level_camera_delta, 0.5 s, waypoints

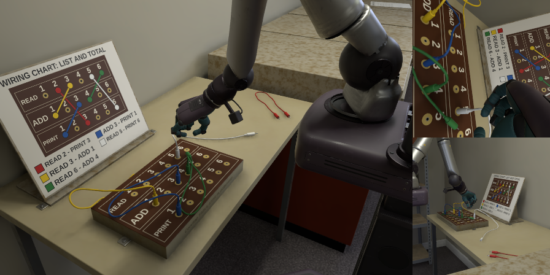R -48 494 816, -10 92 37, -97 0 -24, 7, tips 17 31 106, 18 63 108, 6 44 74, -10 40 66, -21 39 60. Base. Camera 612, 0 52 85, 100 0 0

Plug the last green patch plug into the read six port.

R501541504532488509501i500500500m500500499r500500500l501500500 B500500500
